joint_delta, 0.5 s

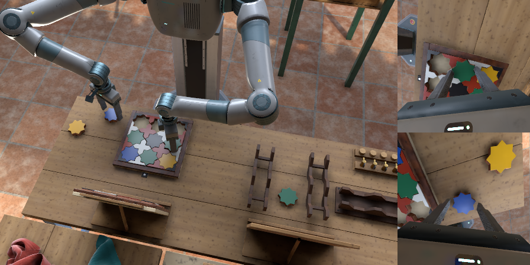R joints 88 53 -124 135 -118 66 -68, 391 -268 32, 0 0 -100, -41 -91 0, 85. L joints 77 21 -101 112 -107 81 26, 488 34 48, 0 0 -100, 92 40 0, 69. Torso joints 736. Base. Camera 1257 333 1429, -51 -12 -85, -22 97 -1

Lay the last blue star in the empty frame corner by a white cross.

R494499500495496497498474 L497501498501492497501515 B500500500
